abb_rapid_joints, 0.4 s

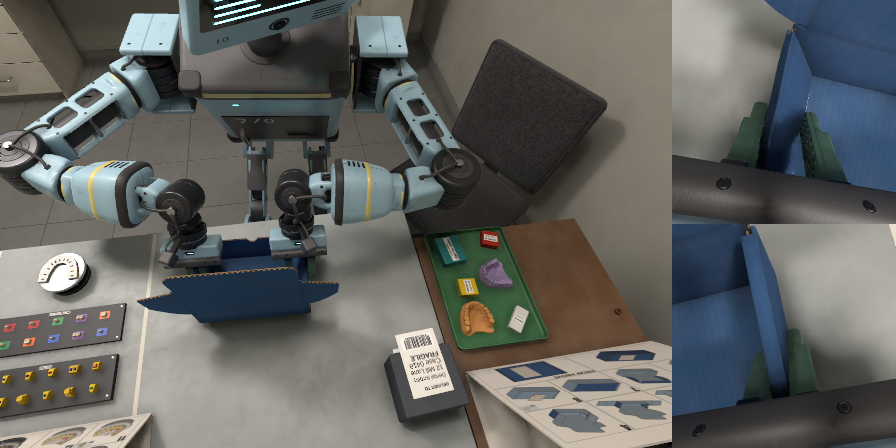R joints 119 43 -94 123 56 -80 81, 524 -154 843, 49 3 -87, 5 -100 0, 9. L joints 118 24 -89 116 56 -93 95, 518 61 863, 50 4 -86, 8 -100 0, 32. Torso joints 330. Base. Camera 848 93 1607, -54 6 -84, 5 100 4
T_ROB_R: MoveAbsJ [119.2,42.8,-93.7,122.9,55.7,-80.5,80.6], vmax, fine, tool0;
T_ROB_R: g_MoveTo 8.9;
T_ROB_L: MoveAbsJ [118.3,24.3,-89.4,115.7,56.1,-93.4,94.7], vmax, fine, tool0;
T_ROB_L: g_MoveTo 31.5;
Set_torso [329.6];
Set_base [0.0,0.0,0.0];

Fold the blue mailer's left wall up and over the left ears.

T_ROB_R: MoveAbsJ [118.3,42.8,-94.1,123.0,54.3,-79.7,81.4], vmax, fine, tool0;
T_ROB_R: g_MoveTo 4.4;
T_ROB_L: MoveAbsJ [116.3,28.9,-89.3,118.4,54.3,-89.0,94.7], vmax, fine, tool0;
T_ROB_L: g_MoveTo 13.9;
Set_base [-0.1,-0.1,0.0];
